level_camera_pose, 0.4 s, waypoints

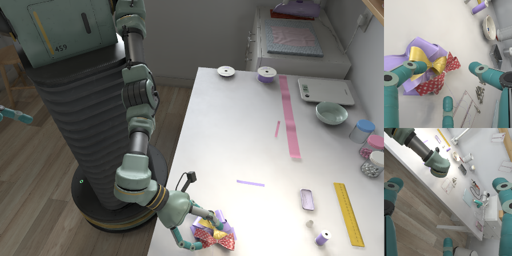R -374 354 323, 83 52 -20, -1 -35 -94, 142, tips 0 -82 147, 71 41 147, -71 41 147. L 34 657 266, 74 64 -20, 62 -77 -15, 74, tips 0 45 146, 39 -22 146, -39 -23 146. Camera 1469, 0 72 69, 100 1 0
R407589331583552480499465406142t500500500i500500500m500500500 L508664316574564480562423485074t500500500i500500500m500500500

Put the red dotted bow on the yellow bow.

L508653318574564480562423485074t500501500
